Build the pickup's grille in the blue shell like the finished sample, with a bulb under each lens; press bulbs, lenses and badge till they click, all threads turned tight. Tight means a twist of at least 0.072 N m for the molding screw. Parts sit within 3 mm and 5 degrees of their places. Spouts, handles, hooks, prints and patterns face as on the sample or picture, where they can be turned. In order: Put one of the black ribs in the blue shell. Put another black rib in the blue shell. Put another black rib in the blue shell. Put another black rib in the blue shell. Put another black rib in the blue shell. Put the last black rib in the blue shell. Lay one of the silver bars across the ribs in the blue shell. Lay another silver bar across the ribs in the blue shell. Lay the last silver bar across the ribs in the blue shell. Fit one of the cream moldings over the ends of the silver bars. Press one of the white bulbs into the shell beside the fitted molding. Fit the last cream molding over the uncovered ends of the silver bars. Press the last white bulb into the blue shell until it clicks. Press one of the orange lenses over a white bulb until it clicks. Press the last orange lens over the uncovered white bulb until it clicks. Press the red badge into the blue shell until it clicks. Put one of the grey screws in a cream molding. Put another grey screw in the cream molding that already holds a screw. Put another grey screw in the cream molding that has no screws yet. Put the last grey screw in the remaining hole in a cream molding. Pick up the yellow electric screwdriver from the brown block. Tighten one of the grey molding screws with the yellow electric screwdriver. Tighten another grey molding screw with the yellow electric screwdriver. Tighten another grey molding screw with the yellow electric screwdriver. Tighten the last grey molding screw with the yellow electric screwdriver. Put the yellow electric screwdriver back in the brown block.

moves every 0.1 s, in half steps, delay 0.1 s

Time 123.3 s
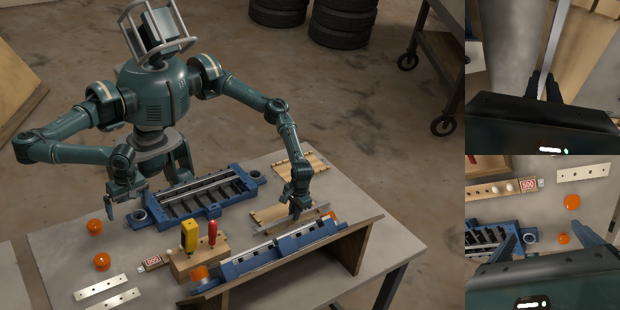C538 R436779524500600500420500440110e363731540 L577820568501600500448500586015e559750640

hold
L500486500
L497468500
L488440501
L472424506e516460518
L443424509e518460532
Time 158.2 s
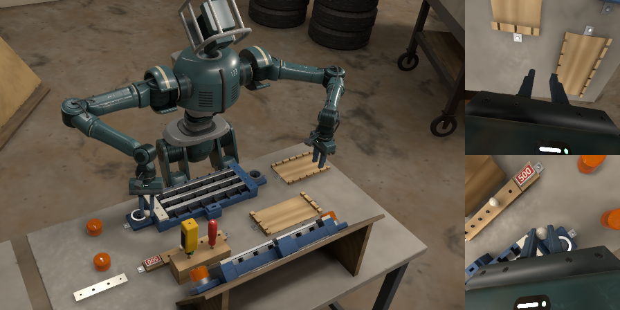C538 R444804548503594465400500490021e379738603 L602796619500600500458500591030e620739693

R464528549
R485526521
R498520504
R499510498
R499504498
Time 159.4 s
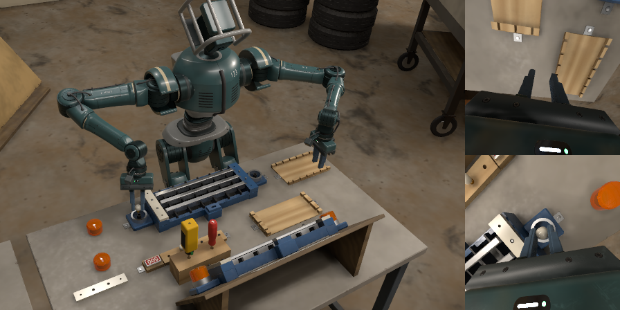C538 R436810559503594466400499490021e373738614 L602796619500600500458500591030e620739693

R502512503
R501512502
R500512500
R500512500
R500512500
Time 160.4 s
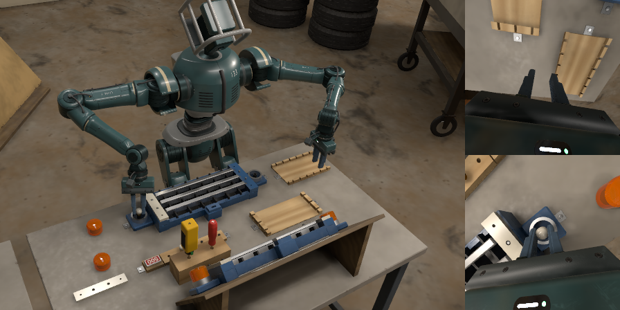C538 R437815559503594465400499490021e374738612 L602796619500600500458500591030e620739693

R500528503
R500532503
R499502498502500499500
R500500500504500499500
hold
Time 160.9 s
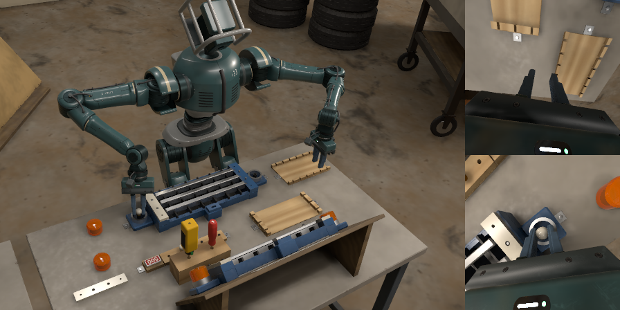C538 R437815559503593464400499490022e374738613 L602796619500600500458500591030e620739693

hold
hold
hold
R501498502503500500500
hold
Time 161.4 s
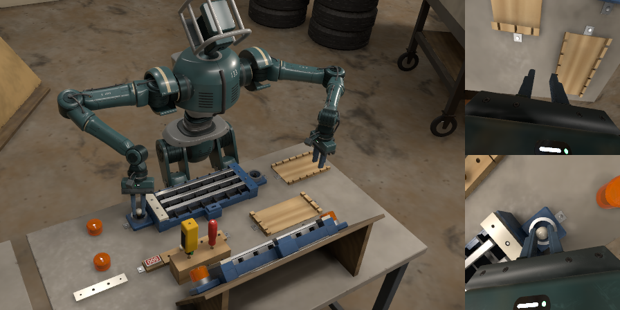C538 R437815559503594465400499491021e374738612 L602796619500600500458500591030e620739693

hold
R501498502500500500513
hold
hold
hold
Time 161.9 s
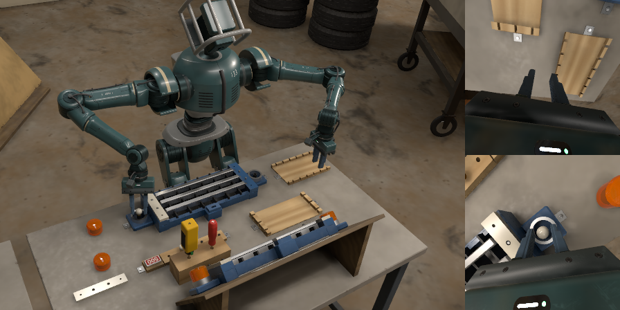C538 R437815559502594466400499491034e374738612 L602796619500600500458500591030e620739693

R500498500
R500486500
R498470497500502500500
R495454479500512500500
R491448457500522500520
R487462431500532500500
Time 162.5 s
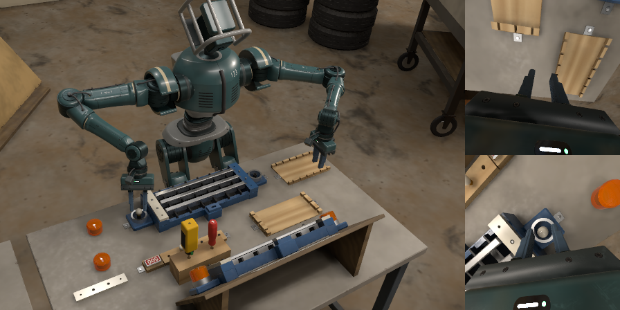C538 R436808556501594465400499496034e374738612 L602796619500600500458500591030e620739693

R484480413500538500500
R484492406500540500500
R481498405500538500500
R481500405500538500500
R481500405500538500500
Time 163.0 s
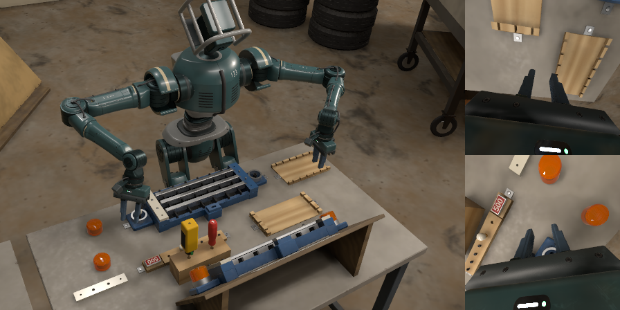C538 R432804536490594467404499527041e380739600 L602796619500600500458500591030e620739693

R484502406500538500500
R484504406497538500500
R482508407498538501500e558504443
R480512408498538501500e567502442
R483516409498540501500
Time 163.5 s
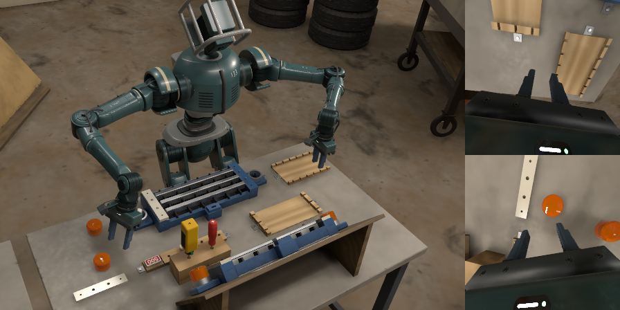C538 R427805511479594473419499558054e394741585 L602796619500600500458500591030e620739693

R484526413500538500500
R486542426500536500500
R488552439498532501500
R492550461498524501500
R495542484498516501500
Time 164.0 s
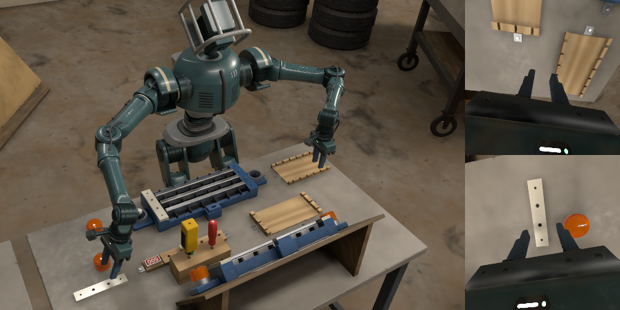C538 R422814489471594482445499584054e421747569 L602796619500600500458500591030e620739693

R498528497
hold
R499502498
hold
hold
R498514501
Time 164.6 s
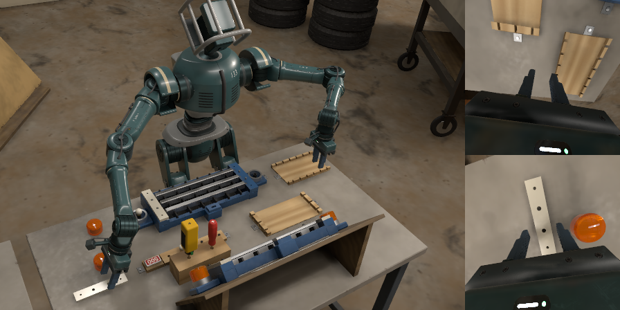C538 R422818488470594483449499586054e424749569 L602796619500600500458500591030e620739693

R498526501500500500490
R500528500
R500522500
R500512500
hold
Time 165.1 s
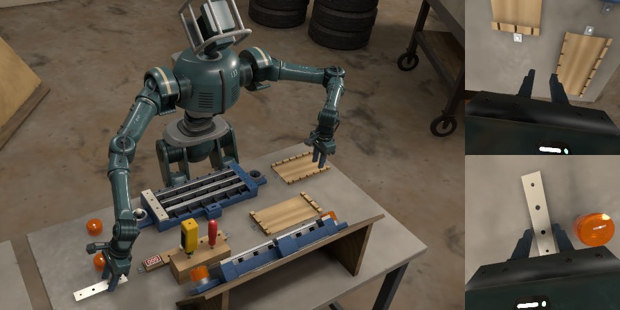C538 R422823488470594483449499586044e426752569 L602796619500600500458500591030e620739693

hold
R500500500500500500460
R500500500500500500460
R500500500500500500460
hold
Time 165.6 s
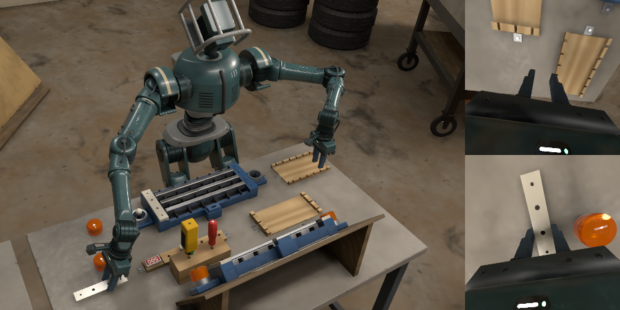C538 R421824488470594483449499586034e426752569 L602796619500600500458500591030e620739693

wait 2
R500486500500502500500
R501468504500504500500
R506442518500512500500
R511424536500520500500
R522424561500526500500
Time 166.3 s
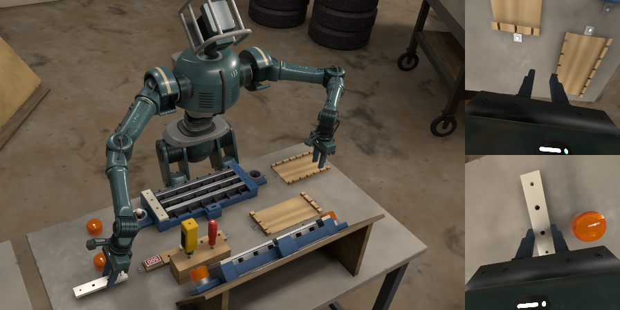C538 R422818490469594484453499588033e422749569 L602796619500600500458500591030e620739693

R530436582500528500500
R536452595501528502500
R543464600503528500500
R548474601502530499500
R551480601502530499500
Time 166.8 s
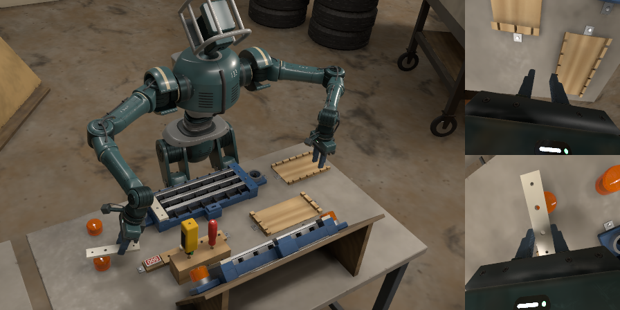C538 R431803510466594491475500597033e407741575 L602796619500600500458500591030e620739693

R554486602503528500500
R557490599503528500500
R559494598500530500500e505496496
R563498597500530500500e508494494
R568500597502528499500
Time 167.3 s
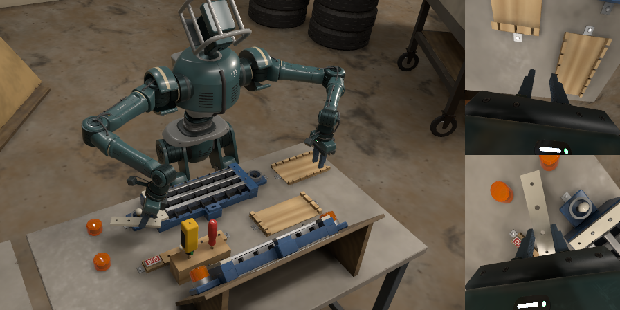C538 R445799536465594500501501600033e403740578 L602796619500600500458500591030e620739693

R571500594503528500500
R571502592503530500500
R575502589502530499500
R578500587502528499500
R579500586502528499500
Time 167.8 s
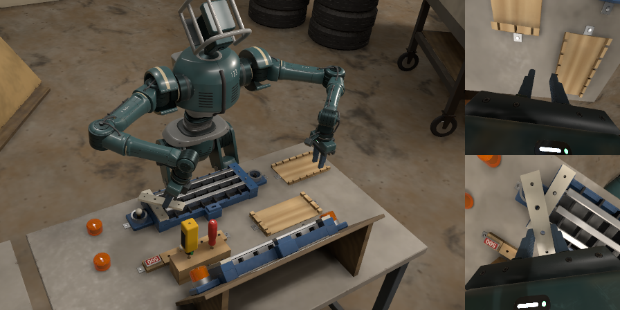C538 R464799560466594509527501596033e410741573 L602796619500600500458500591030e620739693

R583500583502528499500e568504475
R583500581503530500500
R585500577500530500500
R588500574500528500500
R592500572502528499500
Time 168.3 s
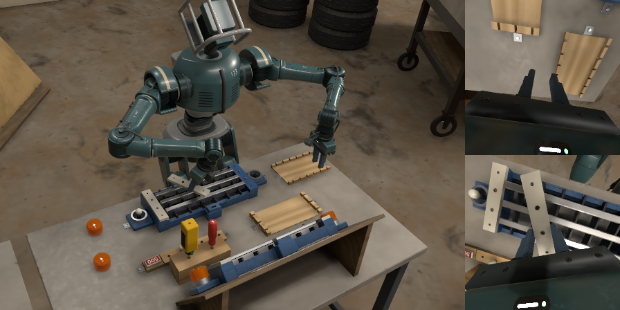C538 R488799583470594518553501585033e433744566 L602796619500600500458500591030e620739693

R592500569502530499500
R592500566500530500500
R593500564500528500500
R596502561500528500500e590500509
R597504558500528500500e593502516
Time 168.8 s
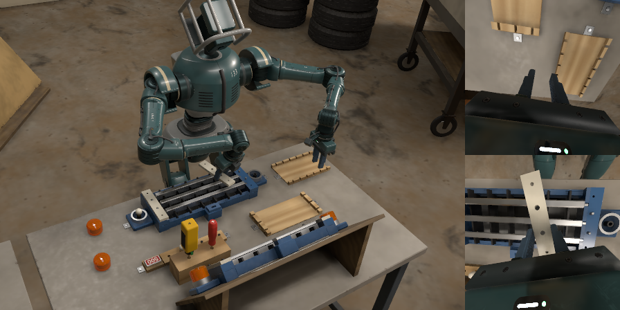C538 R510799599475594524571501570033e452747566 L602796619500600500458500591030e620739693

R592512552500526500500
R580522543502524499500
R552530527502518499500
R521528509499510498500
R506518501
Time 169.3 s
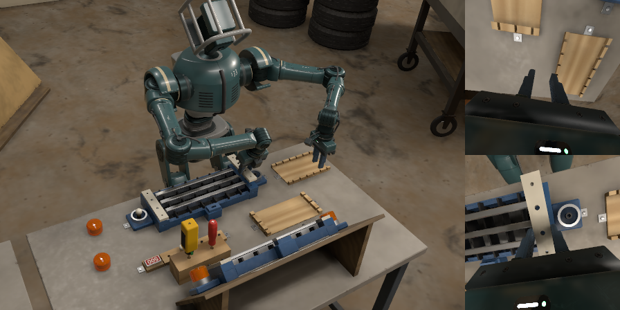C538 R532804611481594529585501553033e472749571 L602796619500600500458500591030e620739693

R500508500
hold
hold
R499500498
hold
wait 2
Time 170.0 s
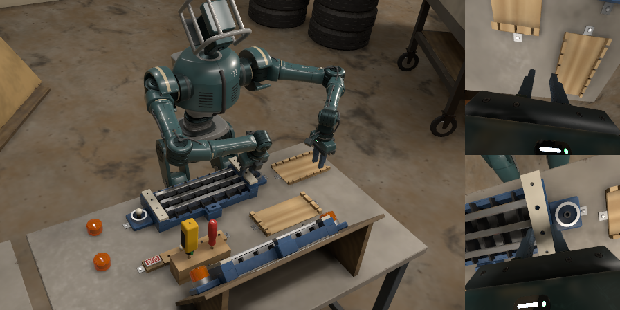C538 R533806611482594529586501551033e473751571 L602796619500600500458500591030e620739693

R500502500
R500506500
R500510500501498502500
R500512500
R500512500
R502512499
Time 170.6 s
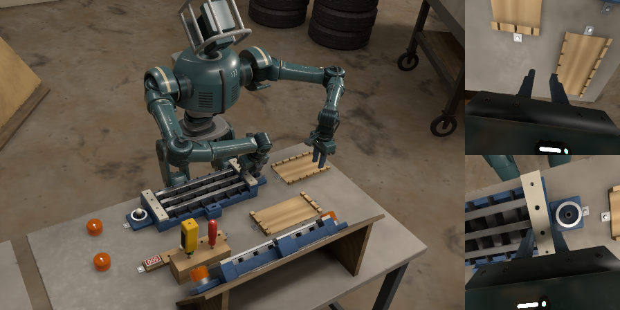C538 R533809611481594529585501552033e473752571 L602796619500600500458500591030e620739693

R502510499
R500510500
R500512500
R499512498
hold
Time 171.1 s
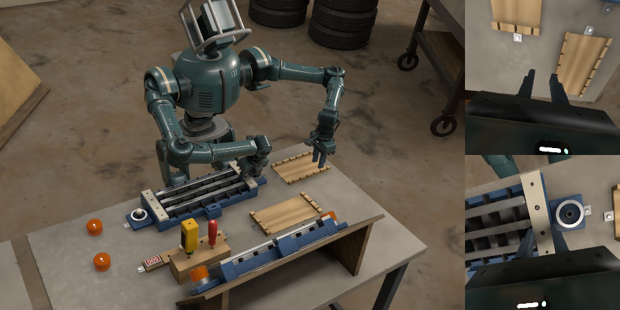C538 R533812611481594529585501552033e473753572 L602796619500600500458500591030e620739693

hold
R500500500500500500500
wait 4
R500500500500500500511
hold
hold
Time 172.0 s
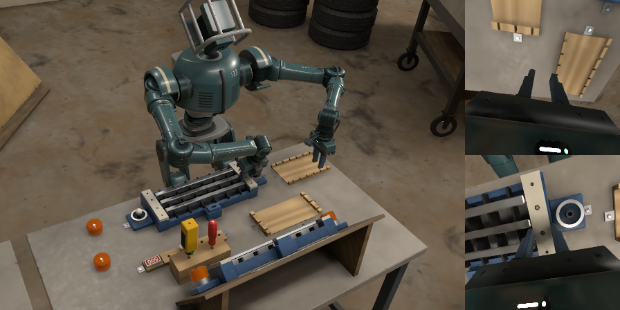C538 R533812611481594528585501552043e473753572 L602796619500600500458500591030e620739693

hold
R500494500
R500482500
R487470489497506502494
R464462467494518505500
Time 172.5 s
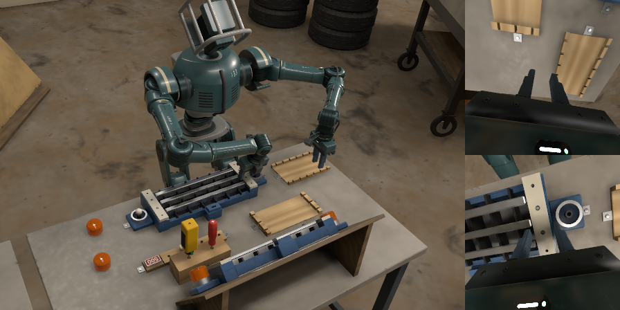C538 R533809611481594528585502552043e473752571 L602796619500600500458500591030e620739693

R442466443489526505500
R427480427486530505500
R423492420484530505500
R423498415484530505500
R428500411484530505500
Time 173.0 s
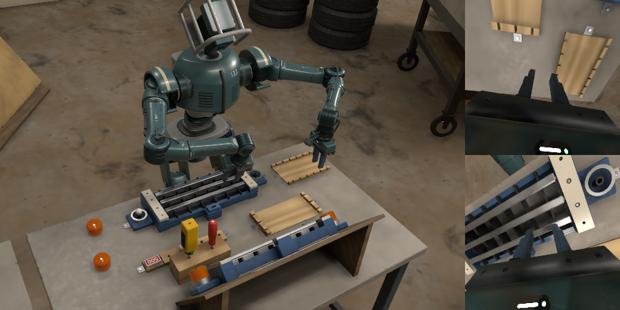C538 R516803594484596522595510529038e455746566 L602796619500600500458500591030e620739693

R432502409482532503500
R433502408482532503500
R436500405482530503500
R440500400483530500500
R443500398482530498500
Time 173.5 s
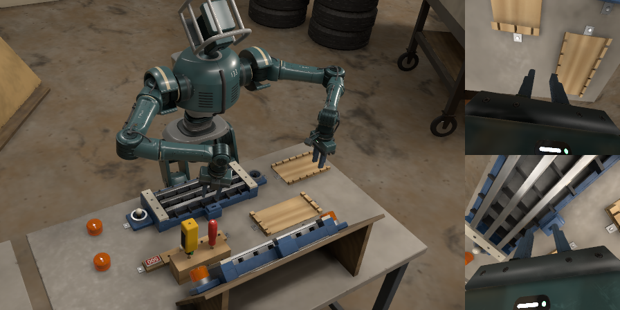C538 R498803570486598511599514499038e433743566 L602796619500600500458500591030e620739693

R448500397482530498500
R452500396479530498500
R455502394479528498500e471490508
R457504393479528495500e476490508
R463512394479528495500
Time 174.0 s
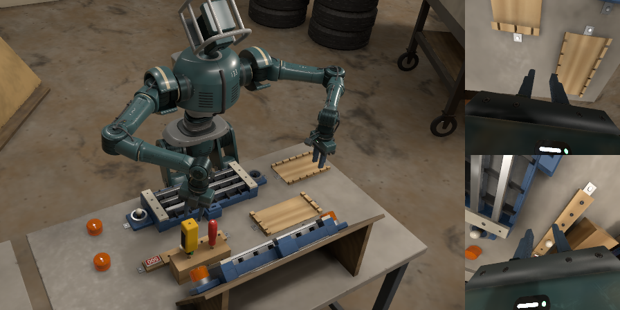C538 R484804543489599497595509470038e421741569 L602796619500600500458500591030e620739693

R470526403479526495500
R479536426484522495500
R489536461490514497500
R496528488494506499500
R502514499
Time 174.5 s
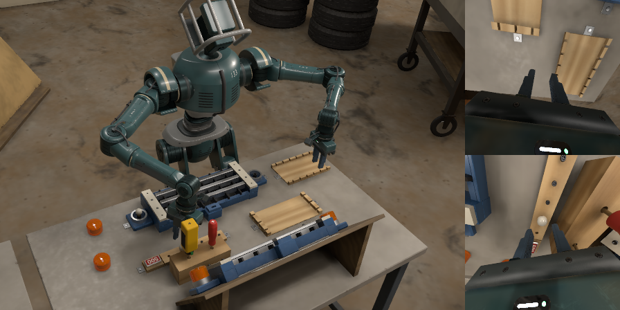C538 R477811524491599485588501452038e419743570 L602796619500600500458500591030e620739693

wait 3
R500500500
hold
hold
R500510500
R500522500
R501532502
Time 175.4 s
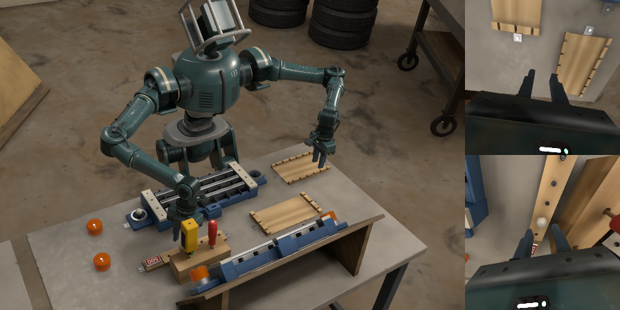C538 R477813524491598484588500452038e419744570 L602796619500600500458500591030e620739693

R501536502500500500494
R501530502
R501520502
hold
R500504500
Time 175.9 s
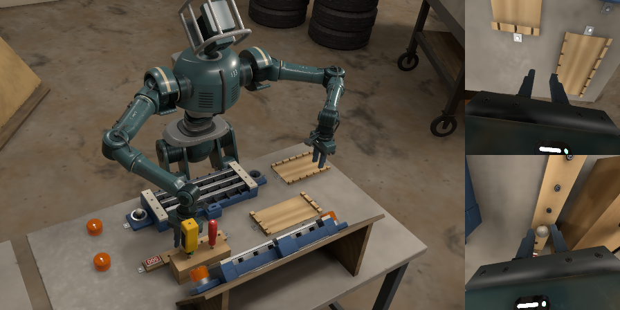C538 R477820524491598485588500452032e421747570 L602796619500600500458500591030e620739693

hold
R500500500500500500468
hold
hold
hold
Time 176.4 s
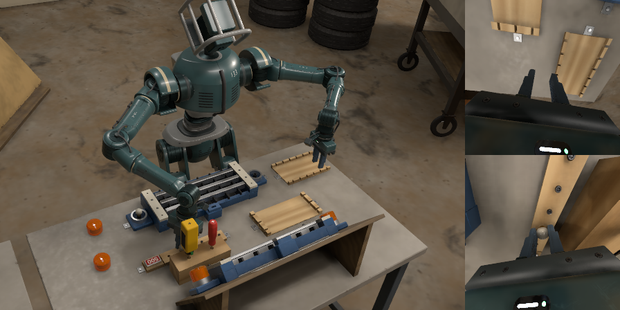C538 R477821524491598484588500452022e421747570 L602796619500600500458500591030e620739693

hold
hold
R500486500
R501468502498498501500
R507444513498490501500
R518428529501484502500
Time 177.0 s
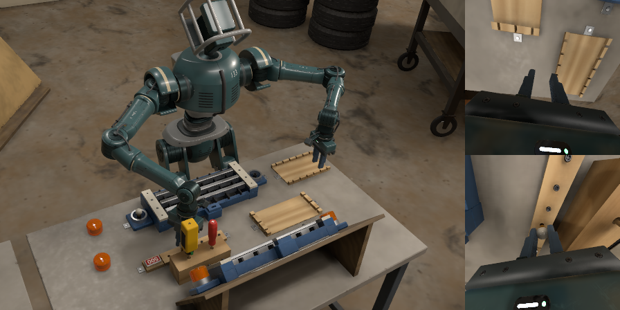C538 R478816525491598484588500453021e420746570 L602796619500600500458500591030e620739693

R533430553501478502500
R548446574501474502500
R555464586501474502500e515482494
R558478591502474499500e526484491
R560486593502474499500
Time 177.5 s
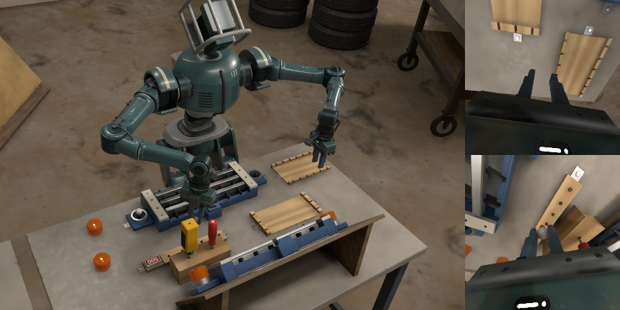C538 R489802542494598482596501473021e420740569 L602796619500600500458500591030e620739693

R561492594502474499500
R561496594500474500500
R561500594501474502500
R561500594503474500500
R561500594502474499500
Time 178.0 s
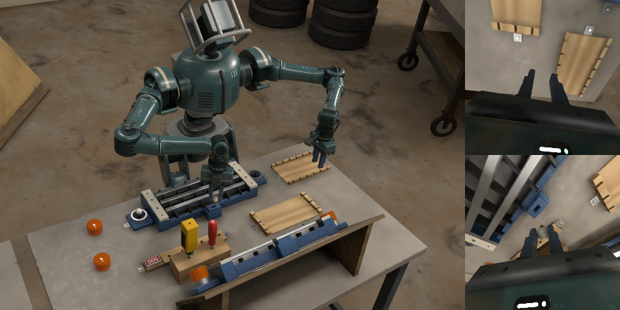C538 R506800566498598482600502497021e431740566 L602796619500600500458500591030e620739693

R561500594502474499500
R562500596500474500500e589500500
R562502596500474500500e592500505
R561502594502474499500e591498510
R558502594503474500500e595502518
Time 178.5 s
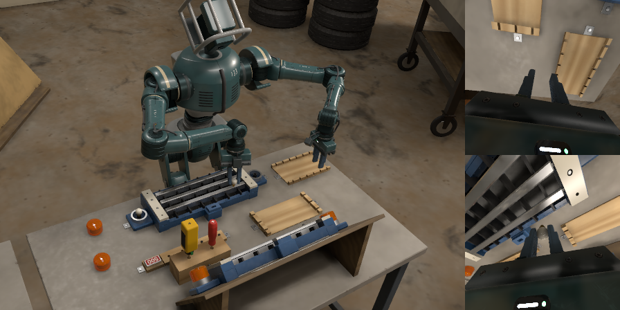C538 R522800591502598482598501521021e453740565 L602796619500600500458500591030e620738693

R560500593502474499500
R561504594502474499500
R560512593502474499500
R554528585500476500500
R546540570500478500500
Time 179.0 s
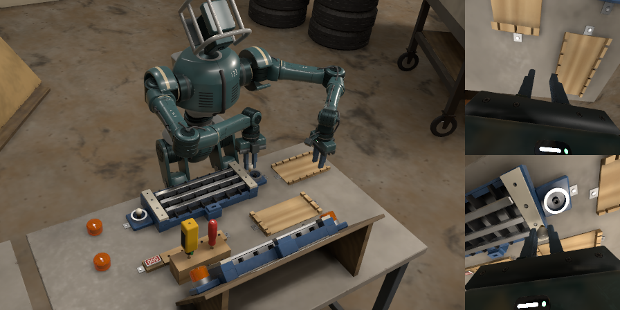C538 R538802615506599484590501543021e478742572 L602796619500600500458500591030e620739693

R526538543502484499500
R509530516502492499500
R501518502
R500508500
R500502500
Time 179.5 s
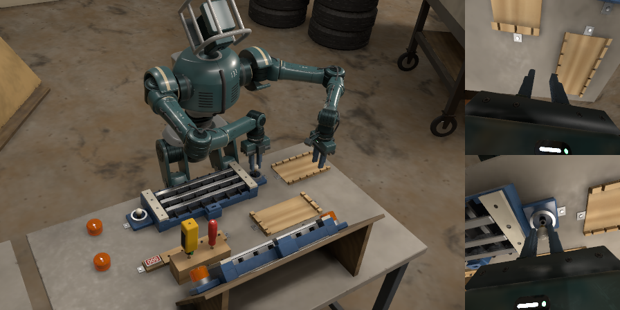C538 R543810623508599485586501552021e488747578 L602796619500600500458500591030e620739693

R500502500
hold
hold
hold
R500502500499498498500
R502506499
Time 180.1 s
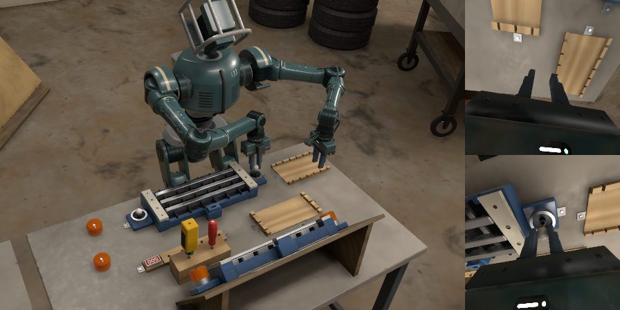C538 R543811623508599485585501552021e488747578 L602796619500600500458500591030e620739693

R502510499497500500500
R503512500
R501512502499500498500
R500512500
R499512498
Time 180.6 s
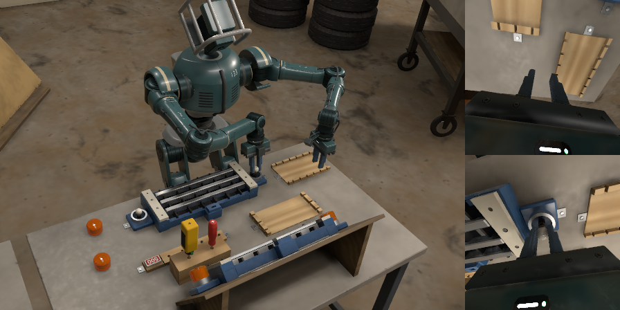C538 R544813623509598484585501552021e488749579 L602796619500600500458500591030e620739693

R500512500
R500512500
R500512500
R500514500
R500518500
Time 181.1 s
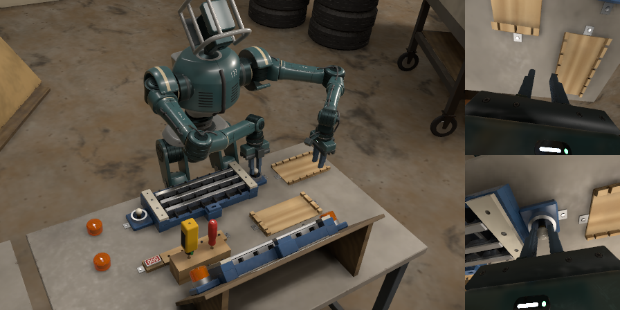C538 R544815623510598484585500552021e488750579 L602796619500600500458500591030e620739693

R500524500
R499528498
R502502499500500500500
R502500499501500502500
hold
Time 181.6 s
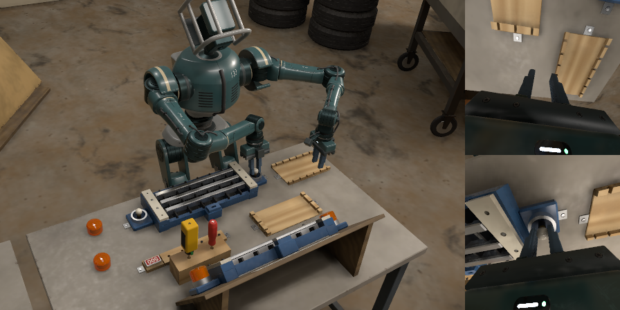C538 R544815623509598483585501552021e488750579 L602796619500600500458500591030e620739693

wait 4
R500498500
hold
R499496498
hold
hold
R500500500500500500500
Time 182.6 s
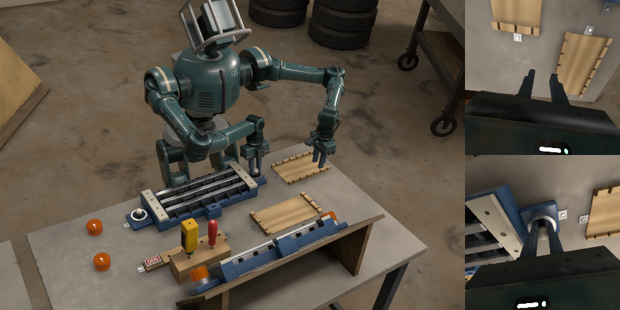C538 R544815623510598484585500552021e488750579 L602796619500600500458500591030e620739693

hold
hold
hold
R500500500500500500513
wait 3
R500494500
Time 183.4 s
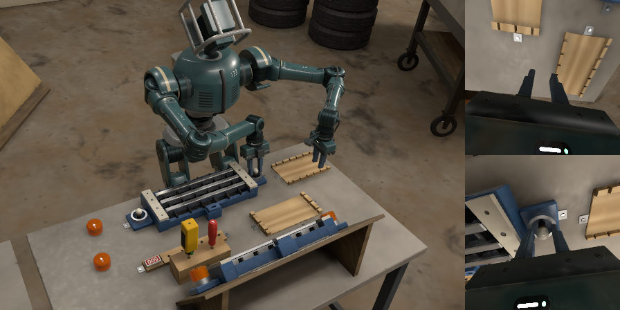C538 R544815623510598484585500552034e488750579 L602796619500600500458500591030e620739693

R499482498500500503500
R494466495
R480450482500496503500
R458448466501492502540
R435464448501490502540
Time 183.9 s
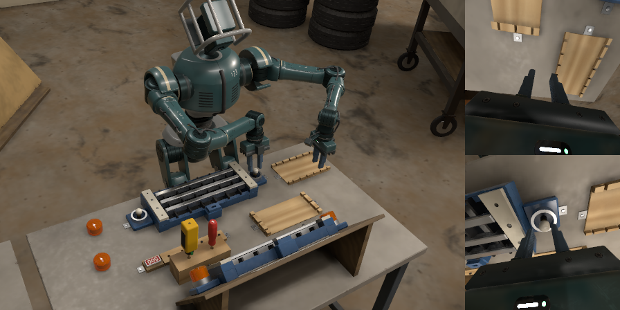C538 R541807621509598484584501554036e483745575 L602796619500600500458500591030e620739693

R421484439501488502536
R415496433501488504500
R413500435501488504500
R411500436501486504500
R413500437501486504500e376484486
